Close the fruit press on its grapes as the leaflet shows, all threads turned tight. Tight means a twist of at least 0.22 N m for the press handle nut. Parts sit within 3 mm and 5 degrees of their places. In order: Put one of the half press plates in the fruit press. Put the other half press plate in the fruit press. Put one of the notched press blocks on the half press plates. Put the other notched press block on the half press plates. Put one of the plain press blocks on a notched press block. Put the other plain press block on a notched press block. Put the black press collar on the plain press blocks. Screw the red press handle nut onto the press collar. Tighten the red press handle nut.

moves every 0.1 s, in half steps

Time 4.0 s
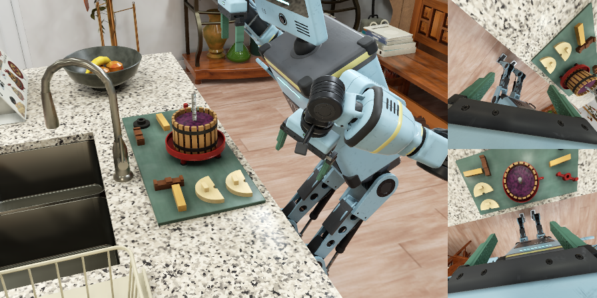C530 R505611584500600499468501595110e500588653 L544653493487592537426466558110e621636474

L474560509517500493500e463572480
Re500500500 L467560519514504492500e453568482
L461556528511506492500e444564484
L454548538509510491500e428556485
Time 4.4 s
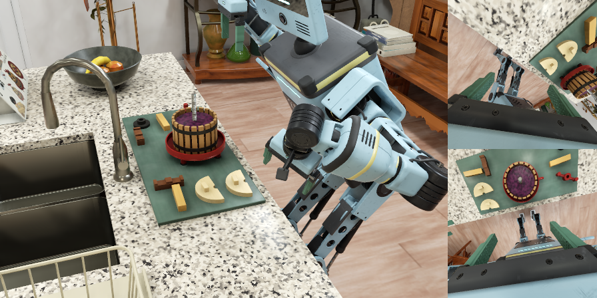C530 R505610584500600499468500595110e500588653 L537665498493588547426464557110e611650470

L450546543506512491500e421546490
L446536544501514494500e422532495
L441528545494518499500e413524499
L437520543488520501500e417510501
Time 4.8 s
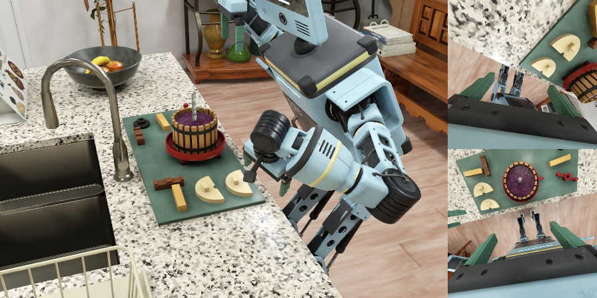C530 R505610584500600499468500595110e500588653 L527671506501589546431467565110e594658469

L436514541487520502500e415498505
L438508540484518504500e418492510
L443504541482518506500e425486512
L446500539480518507500e427478515
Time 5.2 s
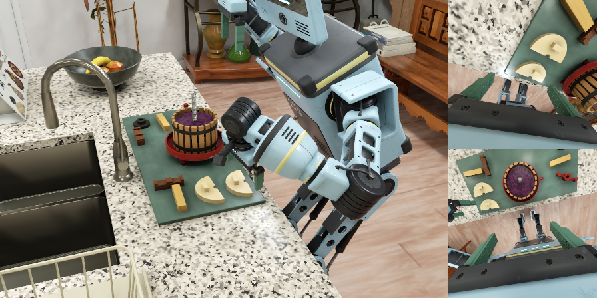C530 R505611584500600500468500595110e500588653 L512673516505594533443476579110e575656471

L451498535477516506500e431474517
L457494533477514506500e440470519
L461492531480514507500e445470520
L464492526482512506500e452470519
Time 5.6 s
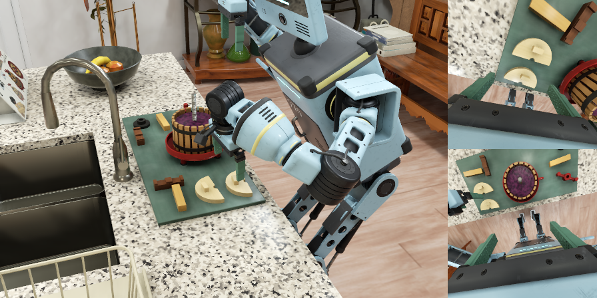C530 R505611584500600500468500595110e500588653 L503672524504599516454487588110e562650476

L471494521482510506500e460472519
L474490519482508506500e470466517
L480492517485506503500e476470515
L484494512488506504500
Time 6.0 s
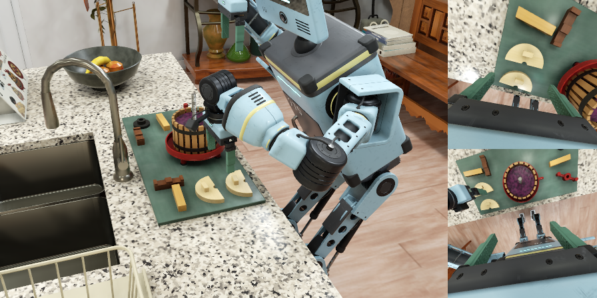C530 R505610584500600499468500595110e500588653 L498670527502600505458496591110e554644479

L487498507491504501500
L492498506494502502500
hold
hold
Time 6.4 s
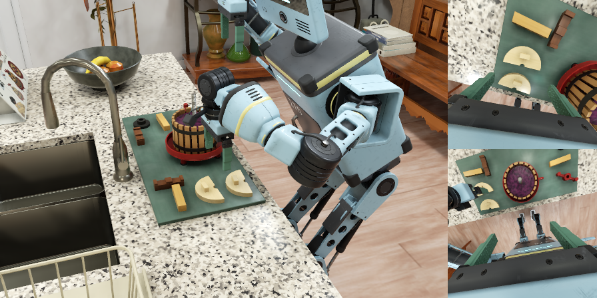C530 R504611584500600500468500595110e500588654 L496670528500600500460500592110e551642481

hold
hold
R487510507500500500492 L490502493500502500460e500492500
R472522513e481512518 L478506486500502500460e501480502
R447542526 L466518480500500500460e498478504
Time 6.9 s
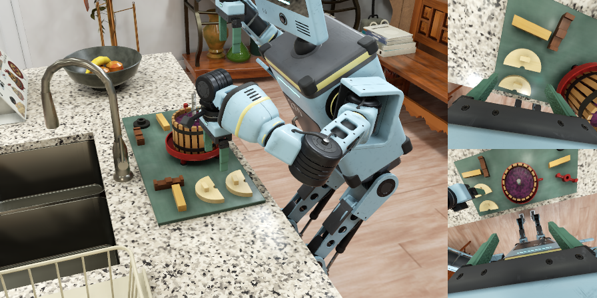C530 R502613585500600500468500595102e498589655 L494671527500600500461500592090e552641481

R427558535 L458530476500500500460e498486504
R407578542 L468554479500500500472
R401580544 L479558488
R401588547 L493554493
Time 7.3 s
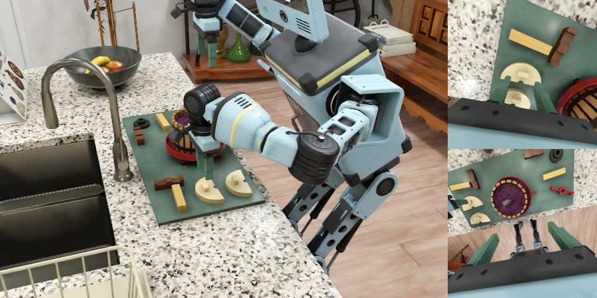C530 R484629594500600500468500595102e487598667 L487680523500600500461500592048e551642482

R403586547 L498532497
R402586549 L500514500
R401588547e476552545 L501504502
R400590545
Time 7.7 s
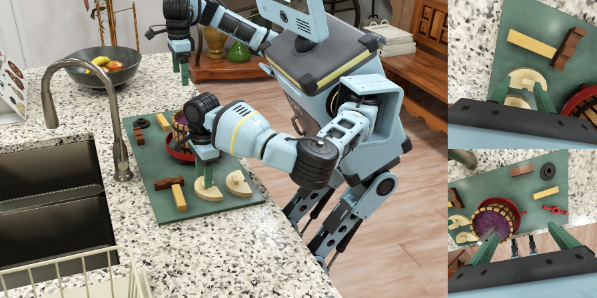C530 R463648605501600500468501595102e479611677 L487684523500600500461500592048e551644481

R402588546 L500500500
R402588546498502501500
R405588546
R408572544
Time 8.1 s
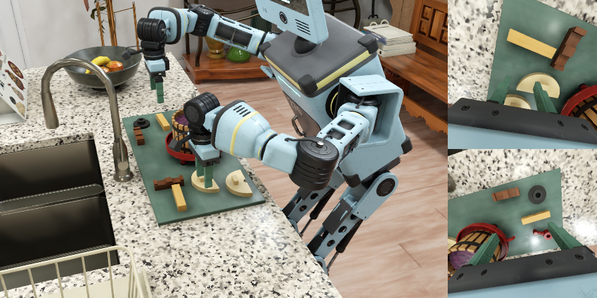C530 R444665614501600499469501595102e475623683 L487684523500600500461500592048e551644481

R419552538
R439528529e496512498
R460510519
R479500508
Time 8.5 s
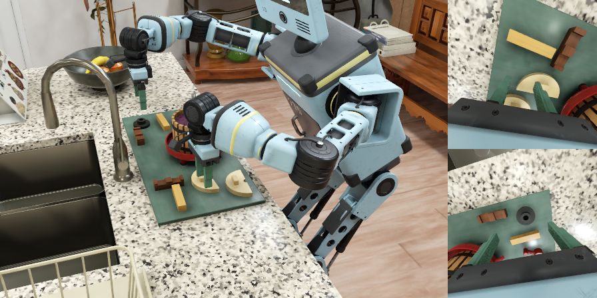C530 R428675622500600499469501595102e474627683 L487684523500600500461500592048e551644481

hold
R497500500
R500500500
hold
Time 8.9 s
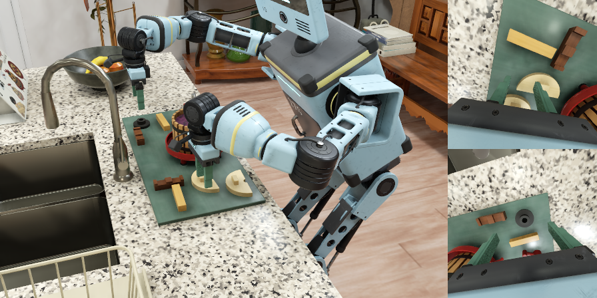C530 R427675622500600499469501595102e474628683 L487684523500600500461500592048e551644481

hold
L497490510
L493480525
L489466540500502500500
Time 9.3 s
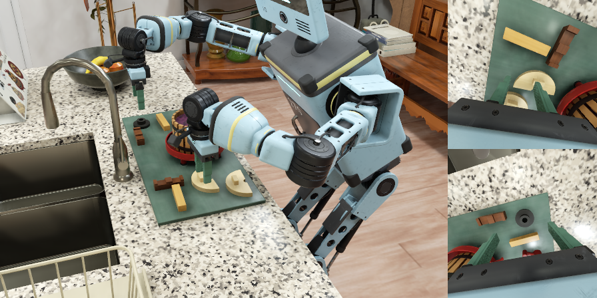C530 R427675622500600499469501595102e474628683 L486682526500600500461500592048e549643482

L487462551
L488482548
L490512537e479498515
L494528519e489504508
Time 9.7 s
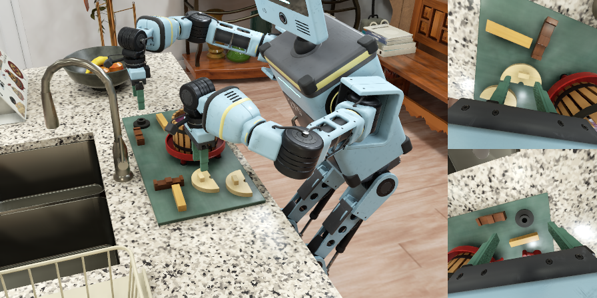C530 R427675622500600499469501595102e474628683 L484680535500600500462500592048e543641487

L499530508
L500520503500502500500
hold
L500500500500500500500
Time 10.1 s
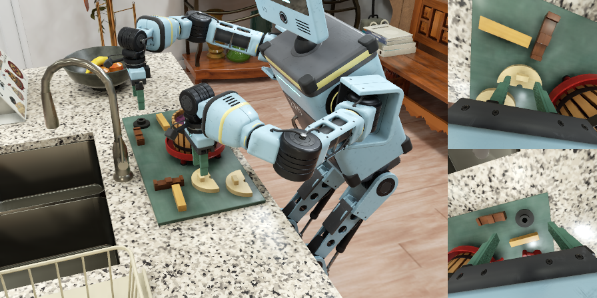C530 R427675622500600499469501595102e474628683 L484684536500600500462500593048e543643487

hold
hold
hold
L499518498
L499534498
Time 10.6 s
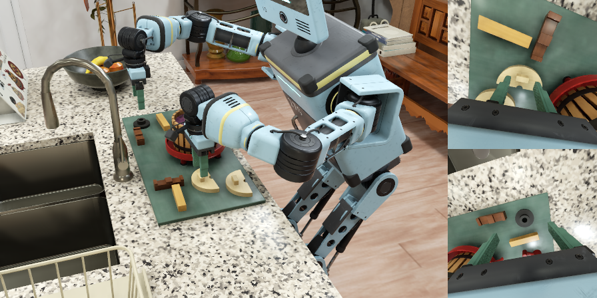C530 R427675622500600499469501595102e474628683 L483685536500600500462500593048e543643487

L499538498
L500532500
L500520500
hold
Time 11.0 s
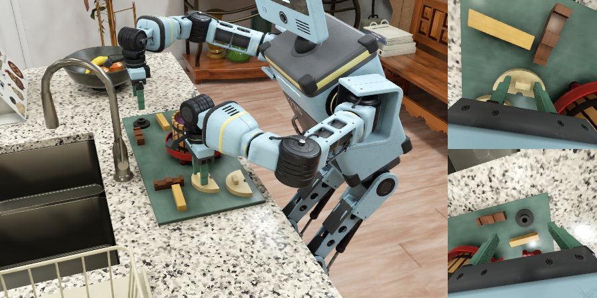C530 R427675622500600499469501595102e474628683 L483691536500600500462500593048e543647487

L500500500
L500500500500498500470
L500500500
L500500500500500500500
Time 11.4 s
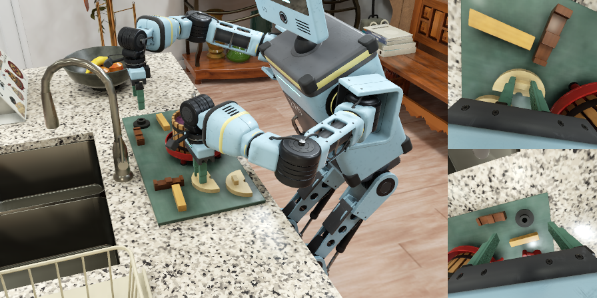C530 R427675622500600499469501595102e474628683 L483691536500600500462500592029e543647487

hold
hold
hold
L500484500
L500466500500498500500
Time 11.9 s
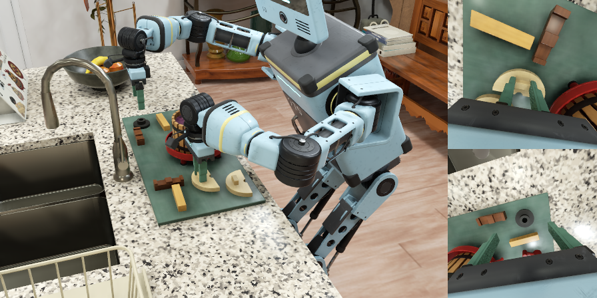C530 R427675622500600499469501595102e474628683 L483690536500600500462500592029e543646487

L498442501500490500500
L500422503500480500500
L500404503500470500500e495444511
Re500500500 L500394507500458500500e497422517
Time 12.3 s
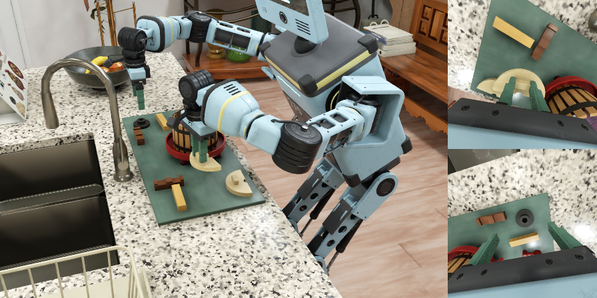C530 R427675622500600499469501595102e474628683 L483674536500600500449500586029e542638488

L498404521500448500500e498414524
L497422537499440498500e493420532
L495446551499434498500e484444536
L494464561500432500500e480462537
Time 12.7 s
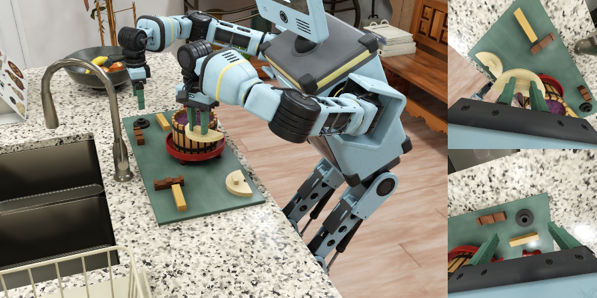C530 R427675622500600499469501595102e474627683 L483657545500600499414500551029e540622495

L495480568502432499500e478470538
L497488571502432499500
L496494570500430500500
L496498562500430500500
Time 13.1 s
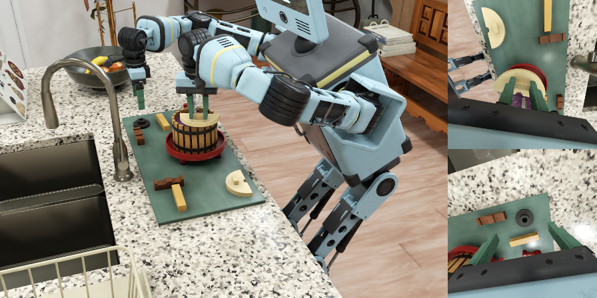C530 R427675622500600499469501595102e474628683 L482655558500600500400500509029e535616504

L496504550500436500500
L496510532500446500500
L497514520500464500500
L498518514500480500500e496498508
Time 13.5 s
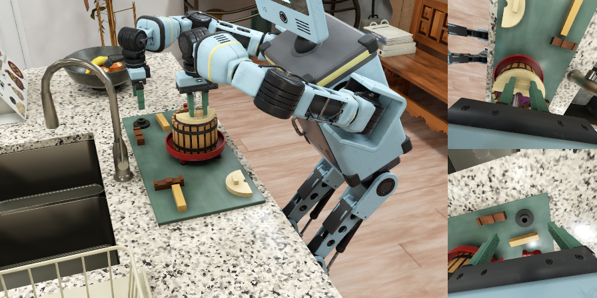C530 R427675622500600499469501595102e474628683 L482657566500600500405500468029e532614509

L497514510e497496507
L498506504500498500500
hold
hold
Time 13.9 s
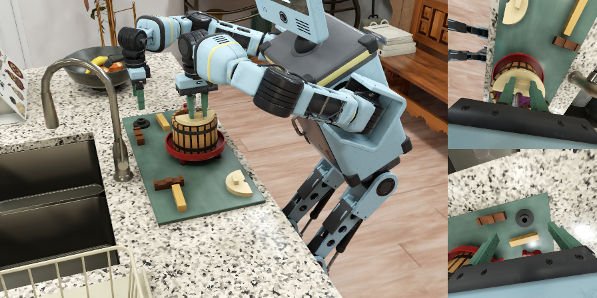C530 R427675622500600499469501595102e474628683 L481658567500600500406500466029e532614510

hold
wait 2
L499500513
L499504523
L498508521
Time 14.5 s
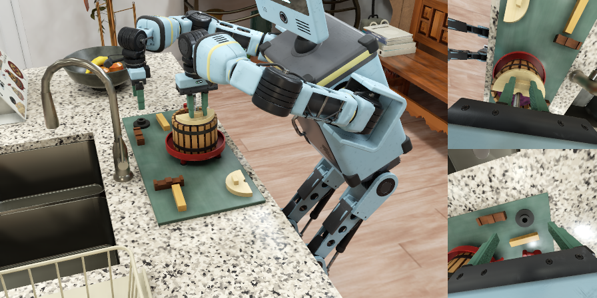C530 R427675622500600499469501595102e474628683 L481659569500600500406500466029e531614511

L498510511
L498510501
L499508498
L500506500
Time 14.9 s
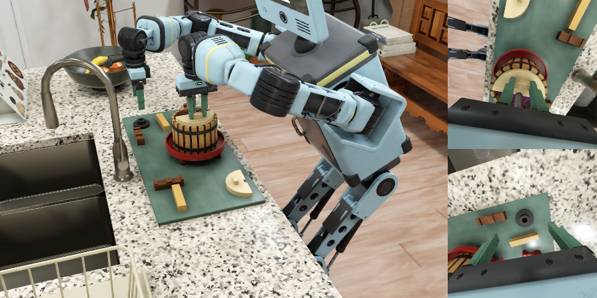C530 R427675622500600499469501595102e474628683 L481661571500600500406500466029e530615512

L500506503
L500510500
L500514500
L502512499
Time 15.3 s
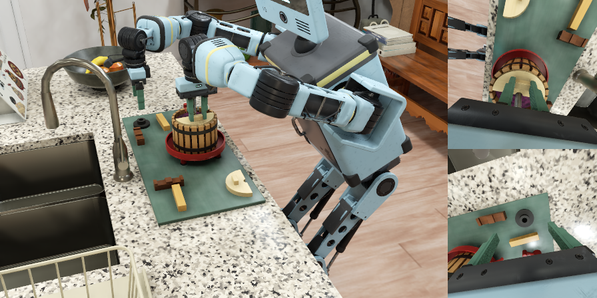C530 R427675622500600499469501595102e474628683 L481663571500600500406500466029e530616511

L500508500
hold
hold
hold
L500502500502502499511
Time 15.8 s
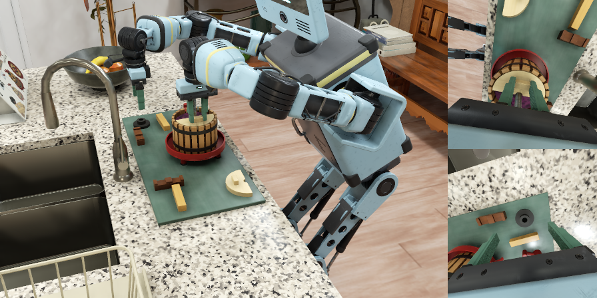C530 R427675622500600499469501595102e474628683 L481664571499600500406499466029e530616511

hold
L500502500499500498500
hold
hold
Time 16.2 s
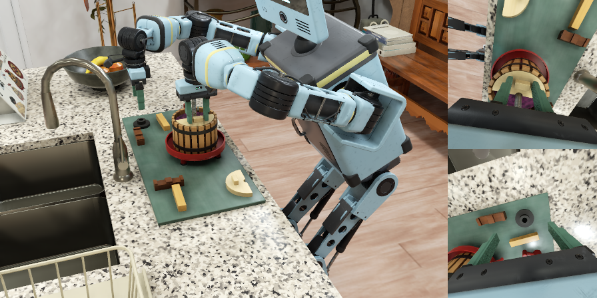C530 R427675622500600499469501595102e474628683 L481664571500600500406500466040e530616511

L500500500
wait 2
L500486500
L502472499
L505466494500494500500
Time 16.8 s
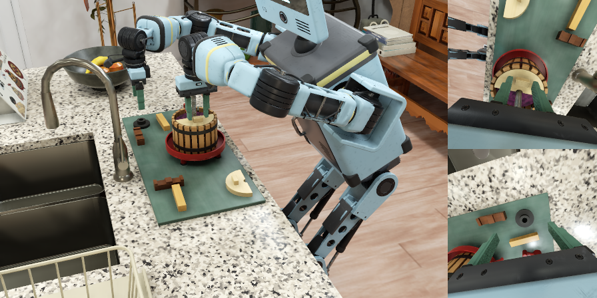C530 R427675622500600499469501595102e474628683 L481660571500600500406500466040e530615512

L511470485500486500500
L519478469500472500500
L530490456500458500500
L536506447500446500500e545490453
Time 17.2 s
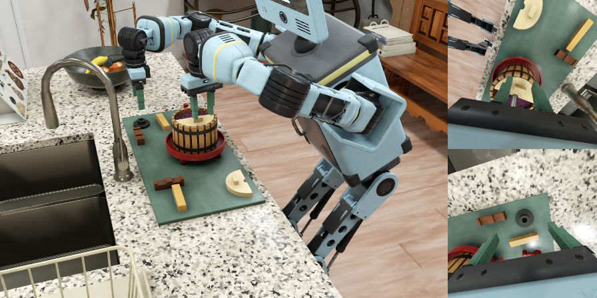C530 R427675622500600499469501595102e474628683 L486657563500600500417500444040e535612506

L537520449500440500500e545494453
L535534453500438497500e542502455
L530542456500438497508
L528548457499436498500
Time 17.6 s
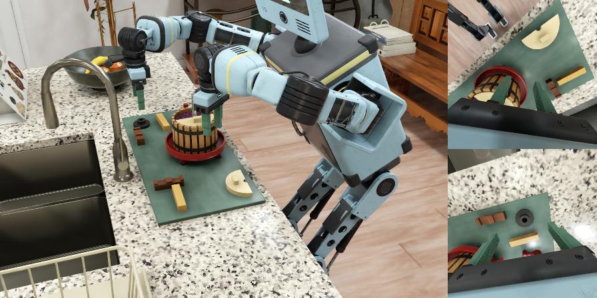C530 R427675622500600499469501595102e474628683 L493665553500600500452500412048e544612497

L530548459500438500500
L528548457500438500500
L532548455499438498500
L536540447499442498500e548512463
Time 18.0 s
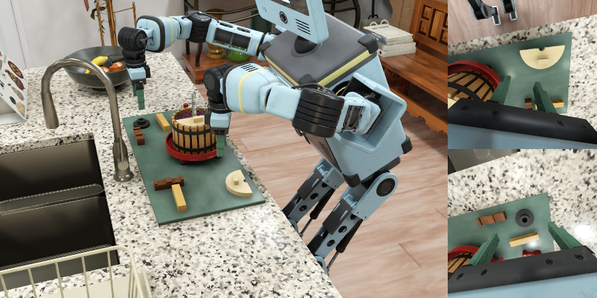C530 R427675622500600499469501595102e474628683 L500675543500600500496500400048e552616488

L541532444500448500500e556512462
L539530445500458500500e554514466
L533532454499470498500
L521532470499484498500
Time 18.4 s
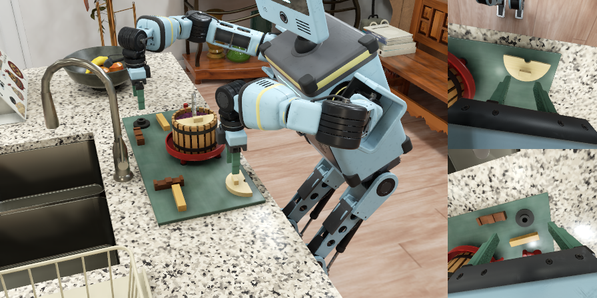C530 R427675622500600499469501595102e474628683 L507682532500600500525500403048e563619481

L508528487500494500500
L502516496
L500506500
hold
L500500500
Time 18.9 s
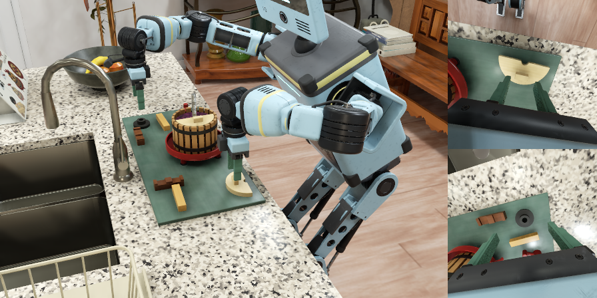C530 R427675622500600499469501595102e474628683 L508685531500600500526500403048e565621479

hold
hold
L504514502
L508528504500498500500
L507534503
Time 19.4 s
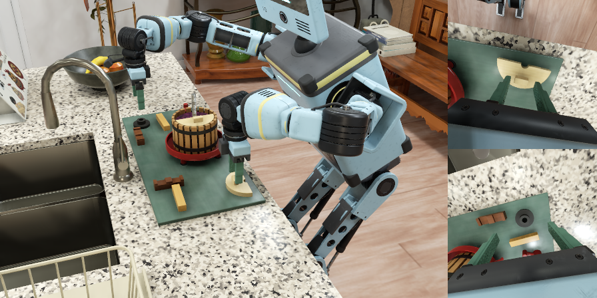C530 R427675622500600499469501595102e474628683 L509689532500600500526500404048e564623479

L503532500
L500520500
L500508500
hold
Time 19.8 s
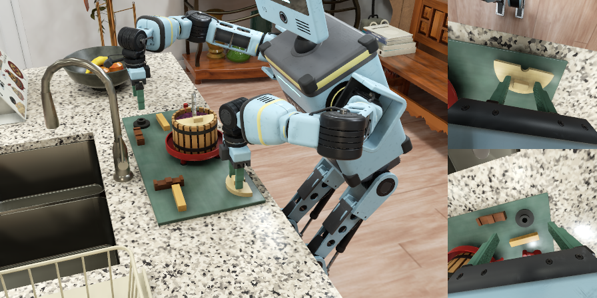C530 R427675622500600499469501595102e474628683 L509692532500600500526500404048e564625479

L500500500500500500470
hold
hold
hold
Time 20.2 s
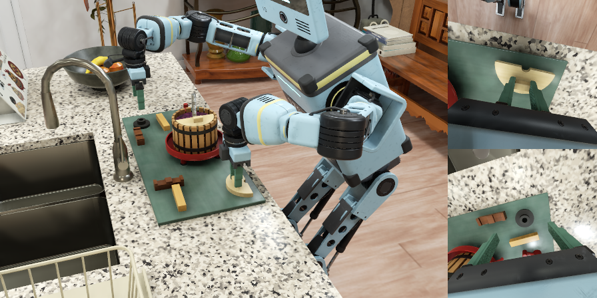C530 R427675622500600499469501595102e474628683 L509692532500600500526500404029e564625479

hold
hold
L500486500
L498468501500502500500
L495444506500506500500
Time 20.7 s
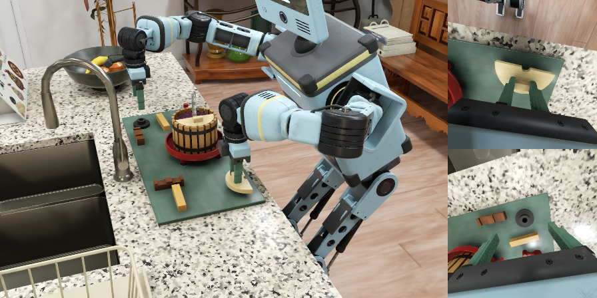C530 R427675622500600499469501595102e474628683 L509689532500600500526500403029e564624479

L492422516500508500500e498464514
L486400525500514500500e489452525
L481388531500520500500e477464526
L477382534500522500500e471466531
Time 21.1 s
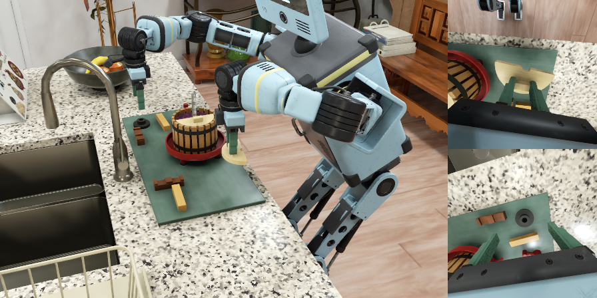C530 R427675622500600499469501595102e474628683 L505666538499600500514500401029e562616483

L477384536502522499500
L476390539500524500500
L474398543500526500500
L471408548500530500500
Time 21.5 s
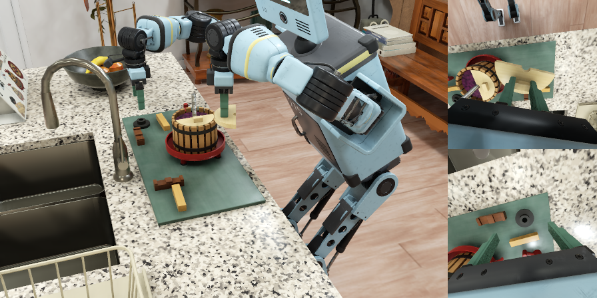C530 R427675622500600499469501595102e474628683 L500642546500600500495500400029e555607492

L465420555500534500500
L461434562500538500500e453466568
L457446570500544500500e449472573
L453462576501548502500e449480576
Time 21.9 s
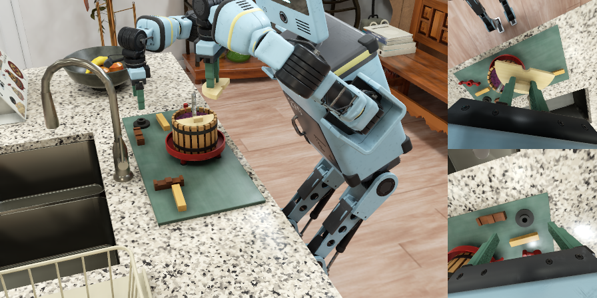C530 R427675622500600499469501595102e474628683 L492628561501600500465500406029e545599507

L451478579501550502500e451486579
L451492579500550503500e452494581
L451502582500552503500
L453516578501552502500
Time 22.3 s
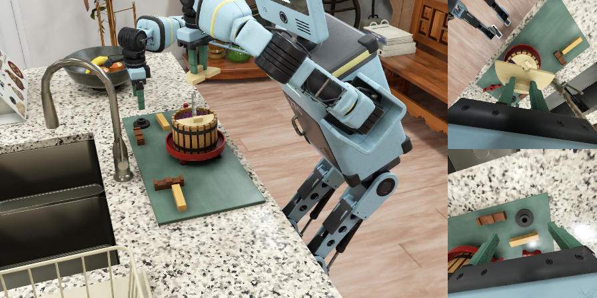C530 R427675622500600499469501595102e474628683 L481627578500600500432500427029e534598525

L455526572501550502500
L463538559501544502500
L473552544501538502500
L484568529501532502500
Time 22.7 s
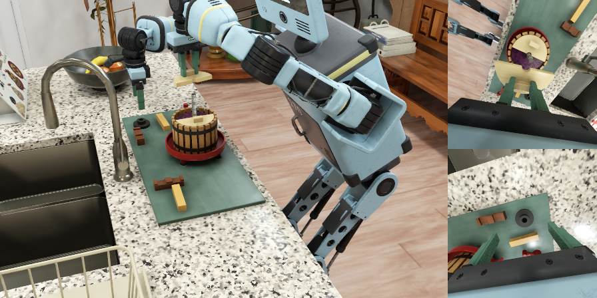C530 R427675622500600499469501595102e474628683 L474637590500600500412500452029e526604536

L491582514500526500500
L496586505500520500500
L500580497500516500500
L503560493500510500500
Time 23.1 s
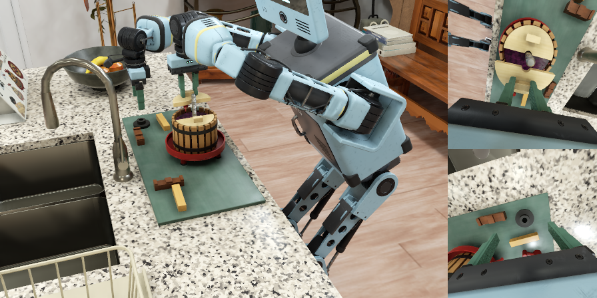C530 R427675622500600499469501595102e474628683 L474654591500600500406500465029e522613533

L503538493500506500500
L502518496e503502490
hold
hold
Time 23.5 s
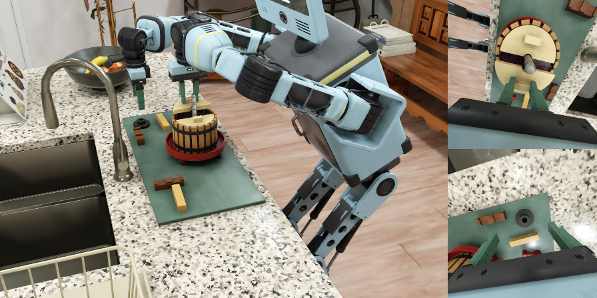C530 R427675622500600499469501595102e474628683 L474658590500600500406500467029e522614530

L500500500
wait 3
L505504489
L508508480
L506510481
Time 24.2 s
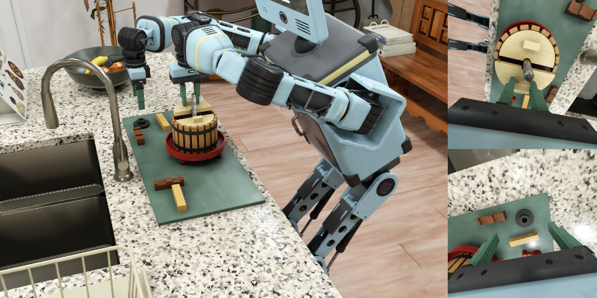C530 R427675622500600499469501595102e474628683 L475659587500600500406500467029e522615528

L503510490
L500510497
L500510500
L502508499
